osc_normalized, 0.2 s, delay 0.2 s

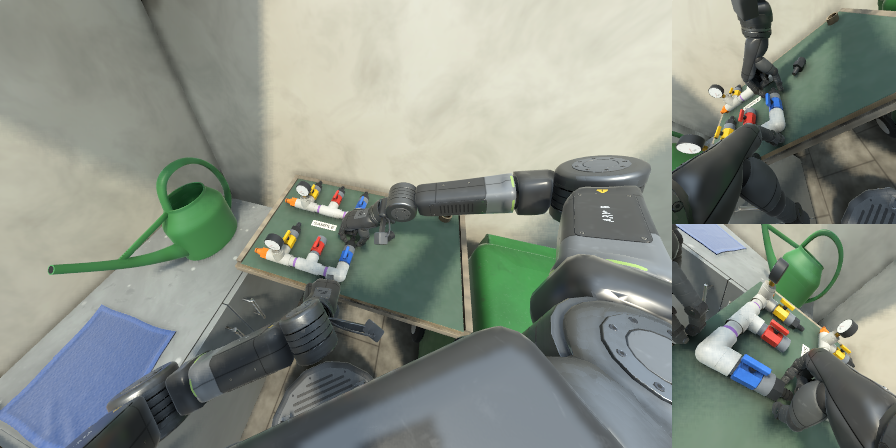R 423 -219 40, 0 -1 -100, 69 72 0, 15, tips 13 29 124, 15 71 126, 6 45 66, -10 41 60, -22 40 53. L 255 -86 40, -1 0 -100, -89 46 0, 96, tips 15 12 123, 23 -105 125, 6 -108 125, -10 -40 66, -21 -39 60. Base. Head -20 49. Camera 65 -29 599, 61 -23 -76, -35 -94 0

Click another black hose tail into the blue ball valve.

[-0.003, -0.004, 0.064, 0.002, 0.002, 0.015, 0.61, 0.006, -0.030, -0.001, 0.000, 0.014, -0.006, 0.000, -0.007, 0.012, 0.003, -0.004, 0.010, -0.004, -0.004, 0.008, 0.000, 0.000, 0.000, 0.000, 0.000, 0.000, -1.00, 0.000, 0.000, 0.000, 0.000, 0.000, 0.000, 0.000, 0.000, 0.000, 0.000, 0.000, 0.000, 0.000, 0.000, 0.000, 0.000, 0.000, 0.000, 0.000, 0.000]
